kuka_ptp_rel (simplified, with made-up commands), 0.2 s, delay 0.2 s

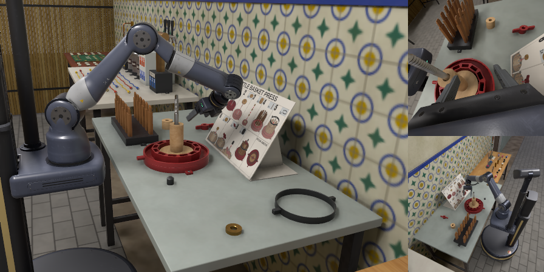R joints 20 52 61 38 101 47, 540 -28 172, -25 72 -64, 95 33 0, 79. Torso joints 429. Base. Camera -17 -1335 587, 38 86 -33, 92 -40 3

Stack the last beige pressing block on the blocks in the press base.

PTP_REL {A1 -4.30, A2 1.12, A3 0.74, A4 1.94, A5 -3.98, A6 1.72}
